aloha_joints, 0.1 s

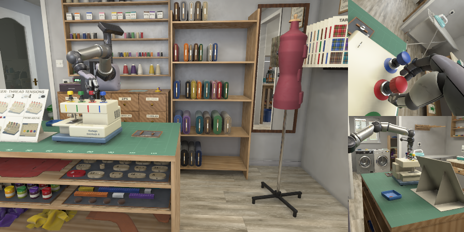R joints 145 48 -96 63 79 -76 -93, 197 -696 262, 1 0 -100, 92 -38 1, 36, tips 13 14 105, 20 63 105, 5 63 105, -9 33 55. Torso joints 792. Base. Camera 722 -1871 388, -7 98 -21, 100 8 0
[2.529, 0.830, -1.673, 1.092, 1.380, -1.322, -1.621, 0.45, 0.013, 0.014, 0.105, 0.020, 0.063, 0.105, 0.005, 0.063, 0.105, -0.009, 0.033, 0.055, 0.792, 0.000, 0.000, 0.000]

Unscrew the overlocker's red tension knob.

[2.368, 0.625, -1.645, 1.395, 1.484, -1.015, -1.245, 0.45, 0.013, 0.014, 0.105, 0.019, 0.064, 0.105, 0.005, 0.063, 0.105, -0.009, 0.033, 0.055, 0.792, 0.000, 0.000, 0.000]
